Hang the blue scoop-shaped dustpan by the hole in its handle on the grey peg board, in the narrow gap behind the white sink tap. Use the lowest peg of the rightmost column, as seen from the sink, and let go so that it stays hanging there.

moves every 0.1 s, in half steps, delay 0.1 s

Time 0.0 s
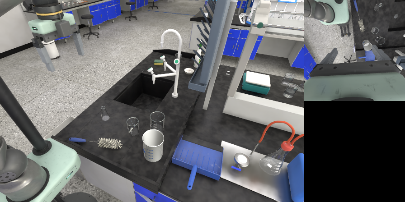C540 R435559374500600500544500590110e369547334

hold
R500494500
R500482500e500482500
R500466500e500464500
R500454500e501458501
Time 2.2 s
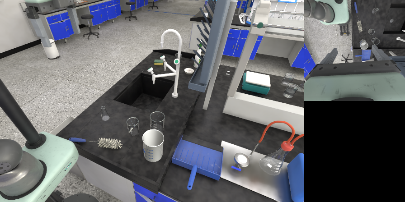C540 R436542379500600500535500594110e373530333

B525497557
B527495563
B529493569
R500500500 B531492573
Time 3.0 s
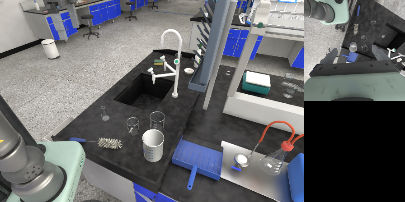C540 R436542393500600500493500600110e397530326

B531481579
B529480577
B526479575
B523479571
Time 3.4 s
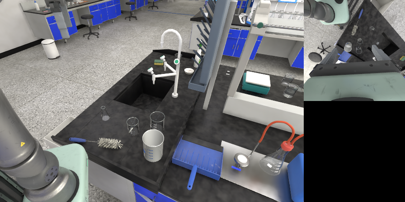C540 R432542396500600500469500595110e410530321

B520479566
B517480561
B514482555
B511484548
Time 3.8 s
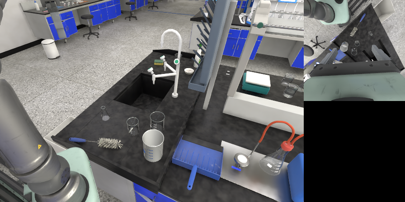C540 R427542394500600500451500587110e421530317

B509487540
B507489532
B504492524
B503495515
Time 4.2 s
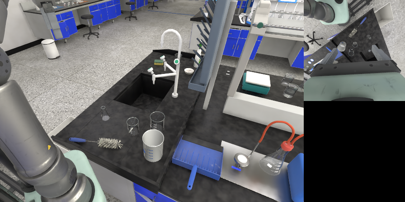C540 R423542392500600500441500581110e427530315

B501498506
hold
hold
hold
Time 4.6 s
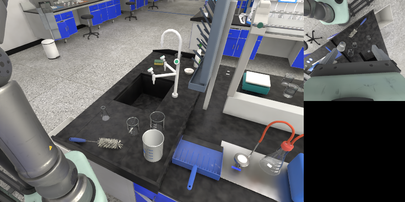C540 R422542392500600501439500580110e428530315

hold
hold
hold
R517508493499500499500
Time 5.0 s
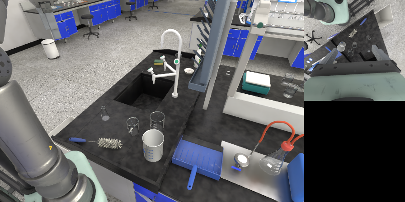C540 R422542392500600500439500580110e428530315

R535516488497498497500
R551524482496496496500
R563536481496496496500
R572550476495496493500
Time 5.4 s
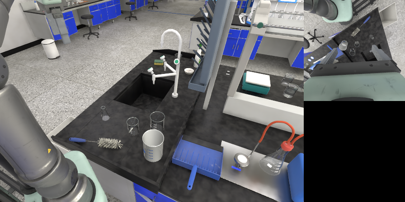C540 R430546389502600498438503578110e428530311

R579558474494496492500
R579564474494496492500
R577570475494494495496
R574572475494494495500
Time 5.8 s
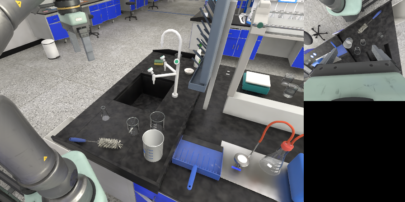C540 R448560384507600494436509576109e428531304

R572572476494496492497
R571574478494496492500
R570576476495496493497
R568578478495496493500
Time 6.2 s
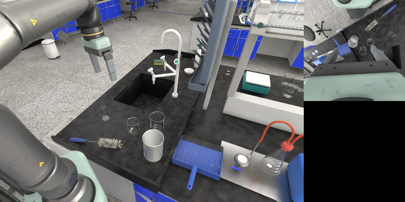C540 R464577378512599489433516573100e428531300

R567578479495496493497
R564578479494496495500
R564580479494496495496
R564582479494494492500
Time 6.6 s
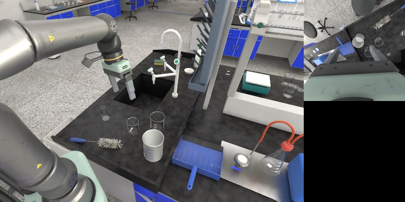C540 R479595373517598486432522570093e428531300

R563582478494494492496
R561580480494496492500
R563582481494496492495
R560584481495494493500
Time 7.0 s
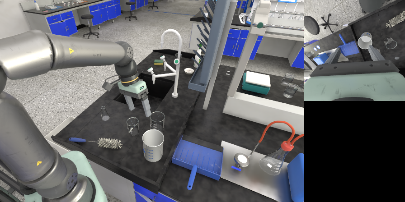C540 R493613369523596482431529566084e430530307

R560584481495494493496
R560582481494496492500
R559584483492496491494
R560584481492494491500
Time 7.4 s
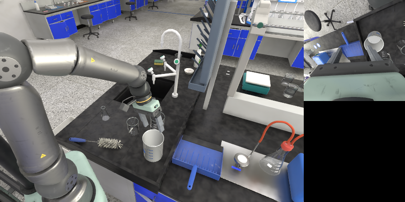C540 R506632364528593478430536562074e434531320

R560584481492492491494e532518585
R559584483492492491500
R557584484492494491494
R560586481491494489500
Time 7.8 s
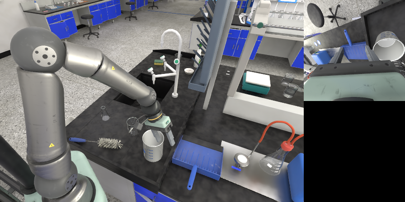C540 R519651360536590474429544555062e442535338

R559586483489492488492
R557586484488490486500
R559584483488490484493
R557582484486488482500
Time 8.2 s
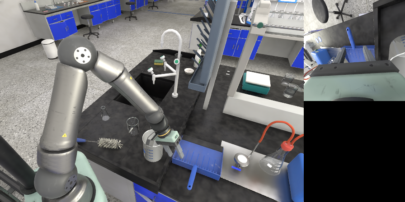C540 R532670355545584469431555547047e452546360

R553576486485486481500
R543562488485486481500
R535544491483486482500
R525526496485488484500
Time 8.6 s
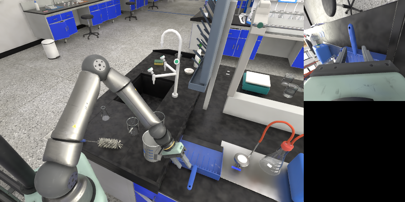C540 R542686351558573464435568533047e451573389

R517516499489490485500
R508508500492494491500
R504502501495496493500
hold
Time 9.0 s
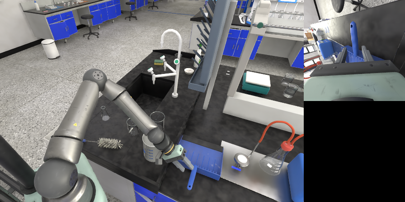C540 R546689351567565463439576523047e442594402

R500500500499498499500
hold
hold
R504510493500500500497
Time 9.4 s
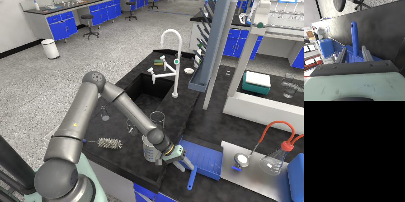C540 R546689351568564463440577522047e440598403

R509520484499500499500
R516524479
R520526478
R524528479
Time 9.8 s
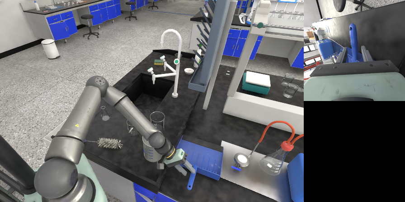C540 R548693347568563463440577521044e442605405

R526528483
R522522487
R515514489
R510508495
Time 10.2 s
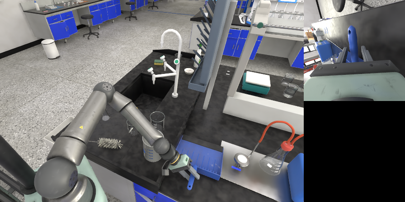C540 R554699344568563463440577521044e447613406

R505504497
hold
R500500500
R500500500500500500460
R500500500500500500460
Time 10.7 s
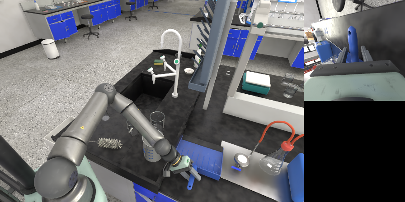C540 R555699343568563463440577521044e449615405

R500500500500500500468
hold
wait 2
R500488503496500502500
R502472504490500505500
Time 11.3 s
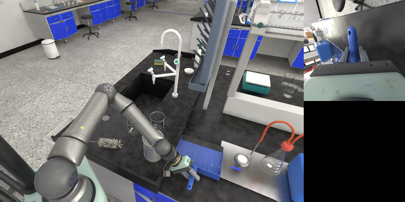C540 R555699343568563463440577521030e449615405

R503456505485500508500
R506446508481500510500
R509432516475500510500
R513422522472500513500e547368424
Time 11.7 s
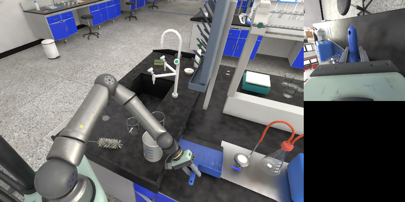C540 R555691344564562455436576512030e454597400

R516418527472500513500e540392426
R517418529472502513500e527430443
R516416536471502512500e515454460
R516414539471500512500
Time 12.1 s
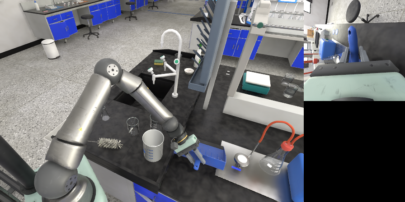C540 R558673350558556441427569495030e463574385

R518414540474500511500
R518414540477500511500
R518410537478500510500
R516410533481500507500
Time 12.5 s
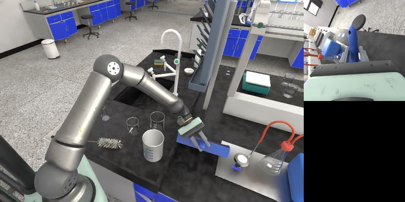C540 R562654359552548429421558481030e465568380

R511418521
R505428507499500499500
R500442500
R500460500
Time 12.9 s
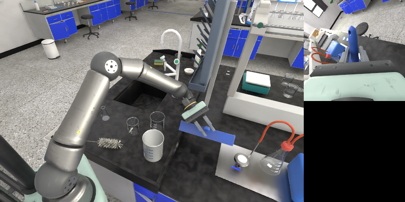C540 R564636364550543425419553476030e464564376

R500480500
hold
hold
hold
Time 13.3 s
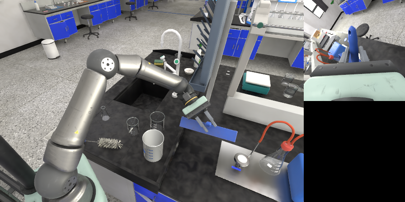C540 R564630363550543425419553476030e463562375

R490486505501496499500
R479470511501488499500
R467454519503482500500
R460442523503478500500
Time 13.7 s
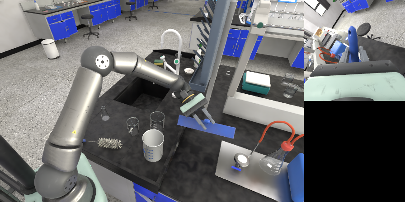C540 R561626365555543428421553471030e459558373

R454430534501472499500
R450422541500468500500
R452422548501466501500
R456424552503464500500
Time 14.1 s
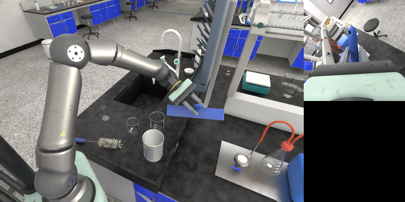C540 R551611373569543443429553454030e446546361

R458426556501464499500
R461430559501464499500
R465434563503464500500
R467434564503464500500
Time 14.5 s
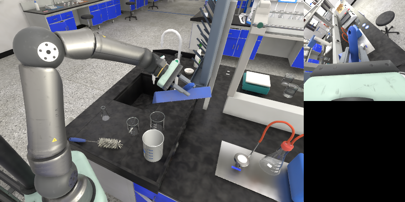C540 R542595386583544465445553436030e437536345

R471438565501464499500
R475442569501464499500
R478444572503464500500
R480446573503464500500
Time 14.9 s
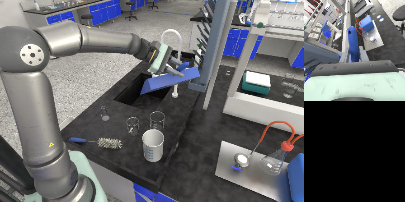C540 R535581401589544489465553423030e434533335

R483450573501464501500
R487452577501464501500
R492456578503464500500
R493460580503462500500
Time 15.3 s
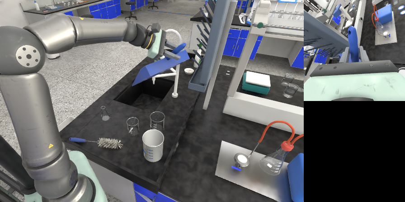C540 R532570418588545514487553417030e434532332

R496464582503462500500
R502466582503464500500
R505472588501466501500
R512476589500470500500
